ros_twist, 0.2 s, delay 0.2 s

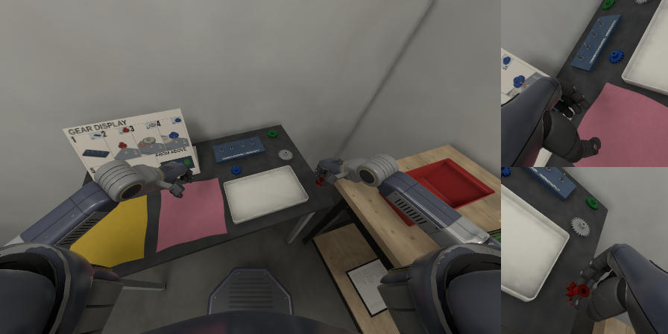R 467 -279 114, 1 -1 -100, 96 29 0, 14, tips 15 31 124, 21 58 126, 4 61 125, -12 53 122, -27 56 109. L 403 230 164, 0 0 -100, -97 25 0, 46, tips 15 -16 124, 21 -77 125, 4 -77 125, -12 -78 122, -28 -80 109. Base. Head 0 53. Camera 108 0 668, 61 0 -80, 0 -100 0

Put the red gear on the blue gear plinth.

right_twist: {linear: {x: -0.124, y: 0.095, z: 0.107}, angular: {x: -0.01, y: 0.02, z: -0.08}}
right_gripper: {position: 0.000}
right_thumb: {thumb_x: 0.000, thumb_y: 0.000, thumb_z: 0.000}
right_index: {index_x: 0.000, index_y: 0.000, index_z: 0.000}
right_middle: {middle_x: 0.000, middle_y: 0.000, middle_z: 0.000}
right_ring: {ring_x: 0.000, ring_y: 0.000, ring_z: 0.000}
right_little: {little_x: 0.000, little_y: 0.000, little_z: 0.000}
left_twist: {linear: {x: -0.002, y: 0.001, z: 0.000}, angular: {x: 0.00, y: 0.00, z: 0.00}}
left_gripper: {position: 0.046}
left_thumb: {thumb_x: 0.000, thumb_y: 0.000, thumb_z: 0.000}
left_index: {index_x: 0.000, index_y: 0.000, index_z: 0.000}
left_middle: {middle_x: 0.000, middle_y: 0.000, middle_z: 0.000}
left_ring: {ring_x: 0.000, ring_y: 0.000, ring_z: 0.000}
left_little: {little_x: 0.000, little_y: 0.000, little_z: 0.000}
cmd_vel: {linear: {x: 0.000, y: 0.000}, angular: {z: 0.00}}
head: {pan: 0.00, tilt: 0.00}
